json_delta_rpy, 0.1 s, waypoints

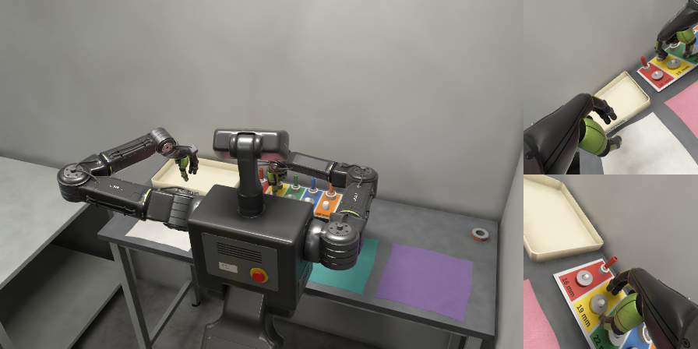R 519 138 62, 0 0 -100, 89 46 0, 45, tips 15 17 125, 23 77 125, 6 77 125, -10 40 66, -21 39 60. L 378 396 161, 0 0 -100, -100 1 0, 29, tips 15 -25 125, 24 -68 125, 6 -69 126, -10 -40 66, -21 -39 60. Base. Camera -885 -416 1172, 76 32 -57, 36 -93 -5

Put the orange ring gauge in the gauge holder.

{"right": {"position": {"x": -4.7, "y": -11.0, "z": 9.4}, "rotation": {"roll": 0.0, "pitch": -0.1, "yaw": -0.1}, "grip": 0.48, "thumb": {"thumb_x": 0.0, "thumb_y": 0.2, "thumb_z": 0.0}, "index": {"index_x": 0.0, "index_y": 0.1, "index_z": 0.0}, "middle": {"middle_x": 0.0, "middle_y": 0.1, "middle_z": 0.0}, "ring": {"ring_x": -0.1, "ring_y": 0.0, "ring_z": 0.1}, "little": {"little_x": 0.3, "little_y": 0.0, "little_z": 0.0}}, "left": {"position": {"x": 0.0, "y": 0.2, "z": 0.0}, "rotation": {"roll": 0.1, "pitch": 0.0, "yaw": 0.0}, "thumb": {"thumb_x": 0.1, "thumb_y": -0.1, "thumb_z": 0.0}, "index": {"index_x": 0.0, "index_y": 0.2, "index_z": 0.0}, "ring": {"ring_x": -0.1, "ring_y": 0.0, "ring_z": 0.0}, "little": {"little_x": 0.2, "little_y": 0.0, "little_z": 0.0}}, "base": {"forward": 0.8, "left": 0.2, "turn_left": 0.0}}
